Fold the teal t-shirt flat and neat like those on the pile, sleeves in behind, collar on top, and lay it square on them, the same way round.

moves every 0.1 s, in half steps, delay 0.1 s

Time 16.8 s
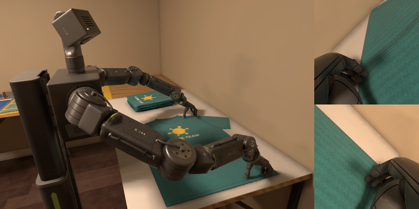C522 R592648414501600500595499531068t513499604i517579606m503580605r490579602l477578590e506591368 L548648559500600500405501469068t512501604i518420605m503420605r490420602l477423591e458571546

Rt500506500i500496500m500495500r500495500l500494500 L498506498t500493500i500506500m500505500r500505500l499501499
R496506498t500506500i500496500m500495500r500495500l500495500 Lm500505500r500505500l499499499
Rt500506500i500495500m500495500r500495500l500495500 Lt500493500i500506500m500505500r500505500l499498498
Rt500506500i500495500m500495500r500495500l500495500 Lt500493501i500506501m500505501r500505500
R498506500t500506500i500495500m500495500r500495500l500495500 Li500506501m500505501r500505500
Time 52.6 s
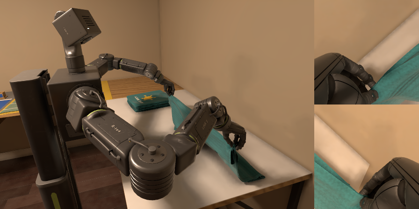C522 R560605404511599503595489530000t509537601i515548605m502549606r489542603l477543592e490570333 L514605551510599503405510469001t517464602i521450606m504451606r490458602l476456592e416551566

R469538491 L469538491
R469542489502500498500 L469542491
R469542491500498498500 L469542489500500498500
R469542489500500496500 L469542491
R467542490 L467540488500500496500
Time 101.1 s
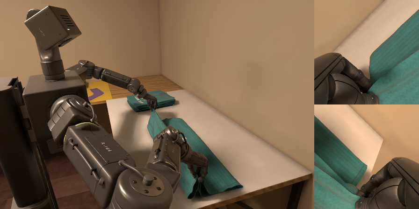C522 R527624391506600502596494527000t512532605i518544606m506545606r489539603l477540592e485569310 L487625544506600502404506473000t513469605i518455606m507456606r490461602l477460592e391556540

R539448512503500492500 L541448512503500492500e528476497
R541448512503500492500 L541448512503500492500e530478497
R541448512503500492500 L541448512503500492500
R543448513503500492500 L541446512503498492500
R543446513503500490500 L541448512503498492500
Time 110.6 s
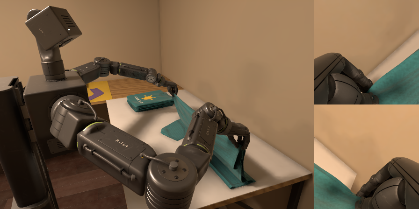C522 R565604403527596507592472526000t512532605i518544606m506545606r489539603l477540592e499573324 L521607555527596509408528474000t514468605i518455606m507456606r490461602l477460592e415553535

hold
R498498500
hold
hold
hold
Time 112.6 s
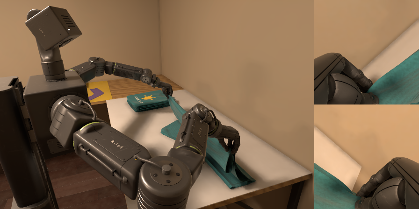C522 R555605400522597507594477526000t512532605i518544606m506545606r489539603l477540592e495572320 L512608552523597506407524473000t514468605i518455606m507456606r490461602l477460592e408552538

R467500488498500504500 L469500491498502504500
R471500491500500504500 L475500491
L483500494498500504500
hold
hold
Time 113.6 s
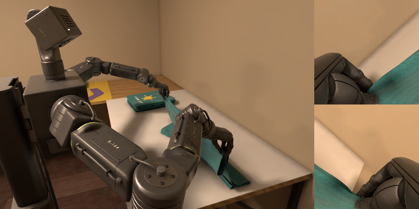C522 R549606398520598506594480526000t512532605i518544606m506545606r489539603l477540592e493570317 L507609550520598505406521473000t514468605i518455606m507456606r490461602l477460592e403552539

hold
hold
hold
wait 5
R494506497 L494506497e506492499
R492514497500500502500 L490512497500500502500e506494499
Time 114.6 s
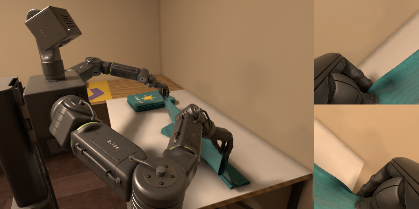C522 R549606398520598506594480526000t512532605i518544606m506545606r489539603l477540592e493570317 L507609550520598505406521473000t514468605i518455606m507456606r490461602l477460592e403552539

R488520495500500504500 L488518495500500504500e504498498
R486522495e498502498 L486520495499500506500e500506502
R483524494498500504500e498498498 L485524494499500506500e502510502
R483524494498500504500 L483524494499500506500
R481526492498500504500 L483524494499500506500
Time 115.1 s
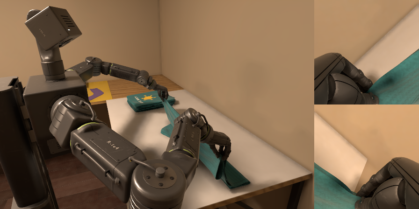C522 R547609397518598505595481527000t512532605i518544606m506545606r489539603l477540592e492570316 L505612550518598505405518473000t514468605i518455606m507456606r490461602l477460592e403552539

R479526492499500506500 L481524494499500506500
R477528492499500506500 L479524494499500506500
R475528491497500506500 L475524493499498506500
R473528491 L473522491
R471526491498500504500 L471522491498500504500
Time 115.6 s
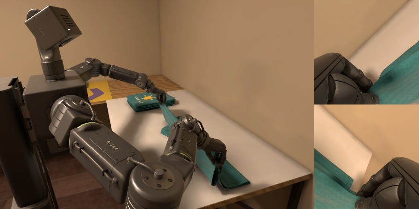C522 R543616396514599504595486527000t512532605i518544606m506545606r489539603l477540592e491570315 L500618548513599504405514473000t514468605i518455606m507456606r490461602l477460592e401554539

R467526488500500504500 L469522489498500504500
R465524488500500504500 L465520488498500504500
R463524486500500504500 L463520488500500504500
R461524488498500504500 L461520488500500504500
R461524488497500506500 L461522488500500504500
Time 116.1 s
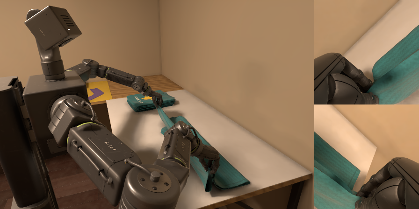C522 R536621394511599503596488527000t512532605i518544606m506545606r489539603l477540592e489570313 L494623546511599503404511473000t514468605i518455606m507456606r490461602l477460592e397555539

R461524488 L463522488500500504500
R463524486500500504500 L465524488498500504500
R463526486500500504500 L467524488498500504500
R463528488 L467526488498500504500
R465530488500500504500 L467526490500500504500
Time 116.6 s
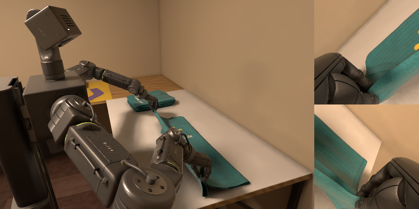C522 R530626392509600502596491527000t512532605i518544606m506545606r489539603l477540592e486570311 L488627544508600503404509473000t514468605i518455606m507456606r490461602l477460592e392557540

R465530488500500504500 L467528488500500504500
R467530488500500504500 L469528491500500504500
R467530488 L471528491
R469528491498500504500 L473528491e492500501
R471528491 L473528491500500502500e490502499
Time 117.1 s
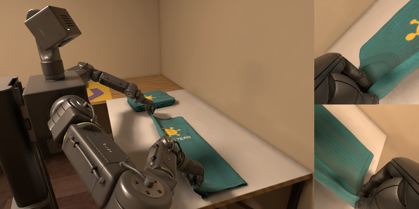C522 R522633389506600502596493527000t512532605i518544606m506545606r489539603l477540592e485570309 L481633542506600502404506473000t514468605i518455606m507456606r490461602l477460592e388559540

R473528491 L473526491
R473528491500500502500 L475526491500500504500
R475528491 L477526492
R477526492500500502500 L479524494
R479526492 L479524494
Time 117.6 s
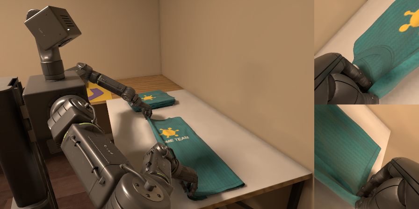C522 R518638388505600501596495527000t512532605i518544606m506545606r489539603l477540592e484571309 L477639541504600502404505473000t514468605i518455606m507456606r490461602l477460592e386560540

R479524492 L481522494498500502500
R481524494500500502500 L483522494
R483522494 L485520494
R485520494 L485518494
R488514495 L488512497
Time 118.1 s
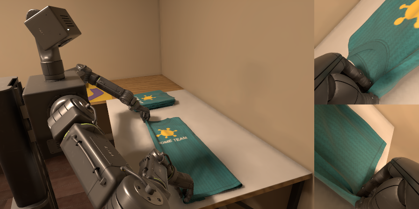C522 R513644386504600501596496527000t512532605i518544606m506545606r489539603l477540592e483573309 L473644540503600501404504473000t514468605i518455606m507456606r490461602l477460592e385562540

L492506497
hold
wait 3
R496498500t504530485i499485493m498491495r500503500l498502501 L496498498t503470485i498515493m497508495r499498501l499498501
R494498499t501509495i500502499m498505499r498515502l496513502 L494500497500500498500t500491495i500496500m497496499r499487502l496488502
R492500499t501484500i501521501m498520500r499528501l497525502 L494500495t499517500i500480500m498479500r498474501l498473501
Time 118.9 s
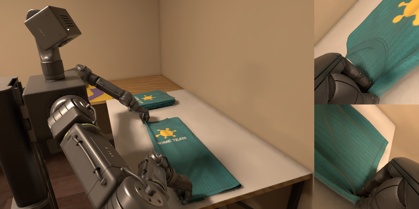C522 R512645386503600501596496527000t512532605i517544606m505545606r489539602l477541592e483573309 L472645539503600501404503473000t514468605i519455606m507456606r489461603l477460592e384563539

R492500497500500498500t501474500i502527499m500524500r500529500l500528499 L492500495502500496500t498527500i498477500m498476500r499470500l500472500
R492500497t501470500i501525499m500519499r501516499l502519498 L492498495t499528500i498481499m498480499r501482499
Rt500484499i500512498m500511499r502508498 L492498495t500515499i498488499m498488499r502492498l501491498
R492498499500498498500r501504499l502506499 L492498495500500496500i499494499m499495499r502496498l502496498
Rm500502500 L492498495m500498500l502498499
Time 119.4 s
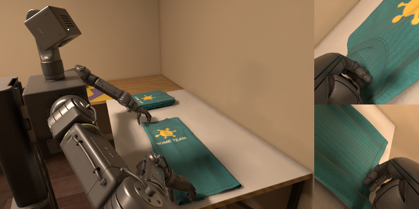C522 R511645386504600501596496527049t513508605i518571606m503569606r488568603l475570593e482573308 L471645539505600502404505473047t513492605i518432606m504431606r488431603l475429593e382564539

R492498499t500501500i500499500 L492498495500500496500l502499499
R492500499500500498500r500501500 L492498495r500499500
R492500499l500501500 L492500495500500496500t500499500l500499500
hold
R494498499502500498500 L492500497500500496500
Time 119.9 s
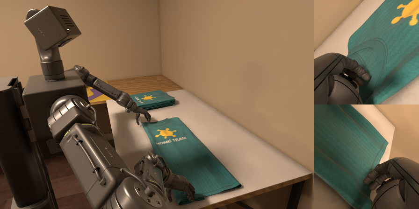C522 R510645386505600501596495528052t513507604i518572605m503572605r489572602l476575592e482573308 L470645538507600502404508473054t513494604i517428605m503428605r490428602l478431593e380564539

R494498499 L492498497l500498499
R492500499 L492498495502500496500l500498499
R492500499500500498500 L494498495
L494500495l500499500
L496500498l500499500
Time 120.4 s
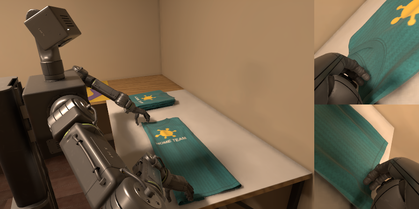C522 R509645386506600502596494527052t513507604i518572605m503572605r489572602l476575592e482573308 L468645537510599503404510473053t513493604i517428605m503428605r490428602l478430593e378565539

hold
Ll499498499
hold
hold
R500494500t500495500i500505500m500505500r500505500l500504499 L500490498t500505500i500495500m500495500r500495500l499492498
R504490500500500502500t500493500i500507500m500507500r500507500l500505498 L500484498498500502500t500507500i500494500m500494500r500493500
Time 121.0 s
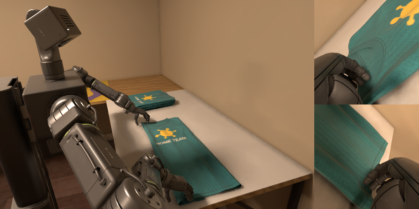C522 R509645386507600502596493527053t513507604i518572605m503572605r489572602l476575592e482574308 L468645537510599503404510473053t513493604i517428605m503428605r490427602l478431593e378565539

R508484503 L500476498t500506500
R510482503 L502474498498500504500l500495498
R514478505500498502500 L504470498500500504500i500499500m500499500
R517476508500496502500 L506470497497498506500l500497499
R523474514500490504500 L513468491497490506500
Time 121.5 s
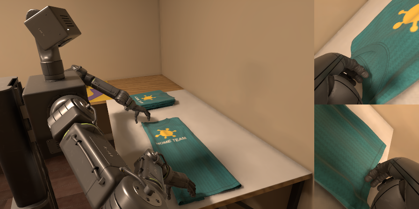C522 R511642387505600502596494528066t513500604i518578605m503579605r489579602l476580590e482573308 L469641537508600502404508473066t513500604i517422605m503422605r490421602l477422591e378563539

R528472523500484504500 L520466484497484506500
R533468534498480504500 L531464471497478506500
R536468544498476504500 L538466462497476506500
R539468552497474506500 L543470450497474506500e568490505
R540474559499472506500 L542476444497472506500
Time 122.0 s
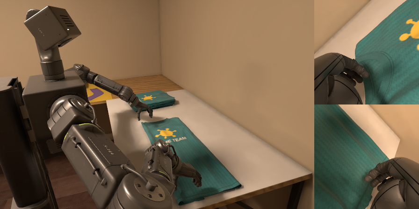C522 R516637392503600501593497538066t513500604i518579605m503579605r489579602l476580590e485572310 L473635533504600501407504463066t513500604i517422605m503422605r490421602l477420590e382562539

R539480564500468504500 L537482437497468506500
R537486566500462502500e538516540 L529490433500462504500
R537490570500458500500 L524494426500458502500
R536492576502454498500 L522498420500454500500
R534496582502454498500 L525500412500454500500e609506479
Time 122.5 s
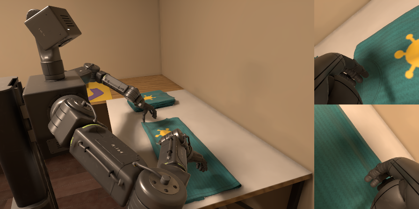C522 R524633405499600499581501558066t513500604i518579605m503579605r489579602l476580590e492576317 L481632521500600500419500442066t513500604i517422605m503422605r490421602l477420590e397561539

R533496586502452498500 L528500408500452500500e622494471
R531496588502452500500 L528502404500452500500
R529496590500452500500 L528500406500452500500
R527496589500452500500 L526500410500452500500e661404406
R525496591502452498500 L525498416502452500500e652398389
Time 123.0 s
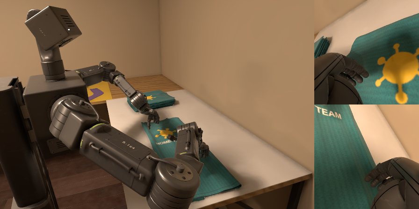C522 R532633424499600500555501584066t513500604i518579605m503579605r489579602l476580590e500580330 L487632501500600499445499417066t513500604i517422605m503422605r490421602l477420590e422559533

R523496587502452498500 L522498420502452500500e629420387
R519498584502454498500 L522498424502454500500e606444389
R517500582502458498500 L520500428500458500500e585464396
R516502580500462498500 L517504431500460500500e570478405
R512504576500464498500 L515508435498464500500e557490414
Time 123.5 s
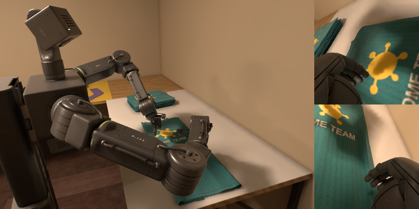C522 R536633441499600500525500597066t513500604i518579605m503579605r489579602l476580590e507582346 L492632485500600500474500403066t513500604i517422605m503422605r490421602l477420590e448543511

R512506574500466498500 L515510437498466500500e551496415
R509510571502466500500 L512510441500468500500e542502424
R509512567502468500500 L510512445500468500500e538506426
R507514563500470498500 L507512448500468500500e531510435
R506514561500472498500 L507514452500470500500e527512438
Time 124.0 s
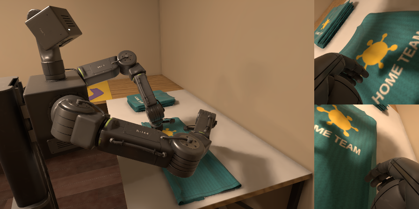C522 R539635455499600500504500600066t513500604i518579605m503579605r489579602l476580590e510584364 L495634474500600500496500400066t513500604i517422605m503422605r490421602l477420590e458542495

R504514557500474498500 L507514456498472500500e522512446
R502514555500474498500 L506514460498476500500e520514448
R503512549500476498500 L504514464498478500500e517514454
R501512546500478498500 L504514466500478500500e515516455
R500512542500480500500 L501512470500480500500e512514461
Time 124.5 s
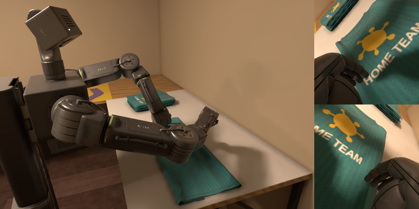C522 R541638467500600500483500599066t513500604i518579605m503579605r489579602l476580590e509585380 L497638464500600500517500401066t513500604i517422605m503422605r490421602l477420590e463544483

R498510536500482500500 L501510474500482500500e510514467
R497506524 L500504482
hold
hold
hold
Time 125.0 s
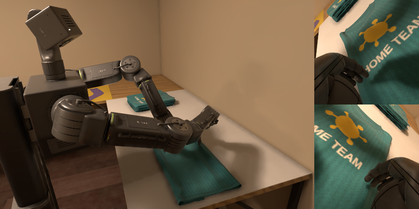C522 R541640473499600500474500596066t513500604i518579605m503579605r489579602l476580590e506585392 L498639460500600500526500403066t513500604i517422605m503422605r490421602l477420590e465546477

hold
hold
L498500502
L498500504
L497502506
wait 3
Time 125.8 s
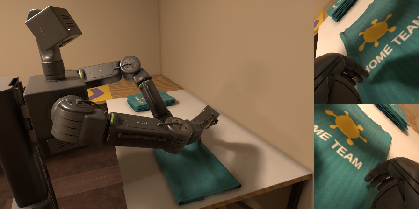C522 R541640473500600500474500596066t513500604i518579605m503579605r489579602l476580590e506585392 L498640461500600500526500403066t513500604i517422605m503422605r490421602l477420590e465546477

L498498500
hold
R496500500
R496506502 L498504500
R496512502 L498512502
R496518504 L496520502500498498500
R496522504500500498500 L496524502
R496524504 L496524502e504528500
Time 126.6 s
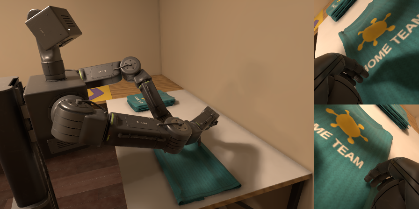C522 R541642473499600500474500597066t513500604i518579605m503579605r489579602l476580590e506586393 L498641461500600500526500403066t513500604i517422605m503422605r490421602l477420590e465547477

R496522502 L496522502e501526506
hold
R496506500 L498506502
hold
L498500500502500500500
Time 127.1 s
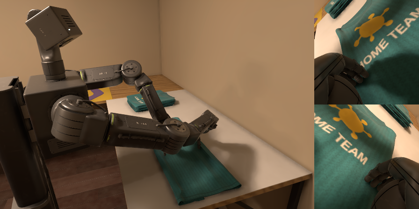C522 R541646474500600500474500596066t513500604i518579605m503579605r489579602l476580590e505587394 L497645461500600500527500404066t513500604i517422605m503422605r490421602l477420590e465551478

hold
hold
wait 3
R496496502 L496498498
hold
hold
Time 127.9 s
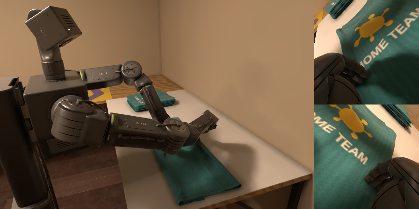C522 R541646474500600500474500596066t513500604i518579605m503579605r489579602l476580590e505587394 L497646461500600501527501404066t513500604i517422605m503422605r490421602l477420590e465551477

R496498500 L498498500
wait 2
R496500498 L498500500
R496502500 L498502500
R496506500 L498506500
R496508500 L498506502
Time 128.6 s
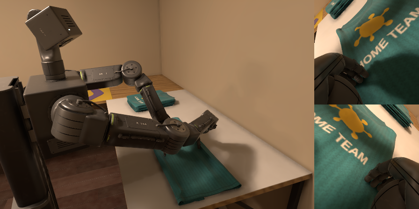C522 R541646474500600500474500596066t513500604i518579605m503579605r489579602l476580590e504587394 L497646461500600501527501404066t513500604i517422605m503422605r490421602l477420590e465552477

R496508500 L498508502
R496508500 L498506502
R496508500 L498508500
L498508500
L498508500
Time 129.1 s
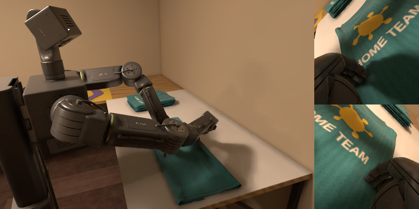C522 R541647474500600501474499596066t513500604i518579605m503579605r489579602l476580590e504588395 L497647461500600501527501404066t513500604i517422605m503422605r490421602l477420590e465553477

Ri500500501
Rm501500501
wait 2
Rt500504501m501497501r500498500l501492502 Lt500496500i500503500m500503500r500503500l500502501
Rt500506500i500498499m500495500r500495500l501490502 Lt500494500i500505500m500505500r500506500l500504502
Rl500491501 Li500505500m500505500
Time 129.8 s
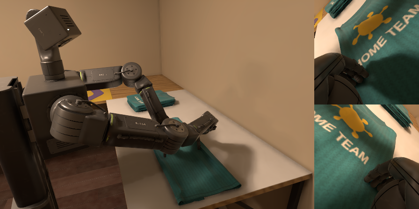C522 R541647474500600501474499597066t512500604i518578606m503578605r489579602l477578590e504588395 L497647461500600501527501404066t513500604i518422605m503422605r490421602l477420590e466553477

Ri500497500m500495501r500495500l500494500 Lt500493500i500506500m500505500r500506500l500504501
Rt500505500i500494500m500494501r500495500l500495500 Lt500493500i500506500m500505500r500505500l500506501
Rt500506500r500495500l500494500 Lt500493500i500506500m500505500r500505500
R498508496t500506500i500495500r500495500l500495500 Lt500493501i500506501m500505501r500505500l500504500
Rt500506500i500495500m500495500r500495500l500495500 Lt500493501m500505501r500505500l500504500
